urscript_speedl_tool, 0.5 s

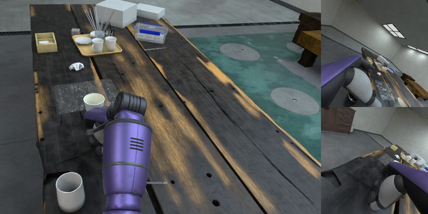R -175 796 776, -7 100 -2, -60 -2 80, 11, tips 29 56 196, 30 109 198, 11 76 130, -17 70 116, -37 69 104. L -676 499 747, 85 31 42, 43 5 -90, 168, tips 26 18 216, 37 -182 218, 7 -183 219, -22 -184 213, -49 -181 180. Camera 803, 6 59 81, 99 -11 0

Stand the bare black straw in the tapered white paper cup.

speedl(in_tool([-0.001, 0.000, 0.007, 0.00, 0.00, 0.00]), a=5) # right
rq_move(239) # right
set_thumb([0.000, 0.000, 0.000]) # right
set_index([0.000, 0.000, 0.000]) # right
set_middle([0.000, 0.000, 0.000]) # right
set_ring([0.000, 0.000, 0.000]) # right
set_little([0.000, 0.000, 0.000]) # right
speedl(in_tool([0.000, 0.000, 0.000, 0.00, 0.00, 0.00]), a=5) # left
rq_move(0) # left
set_thumb([0.000, 0.000, 0.000]) # left
set_index([0.000, 0.000, 0.000]) # left
set_middle([0.000, 0.000, 0.000]) # left
set_ring([0.000, 0.000, 0.000]) # left
set_little([0.000, 0.000, 0.000]) # left
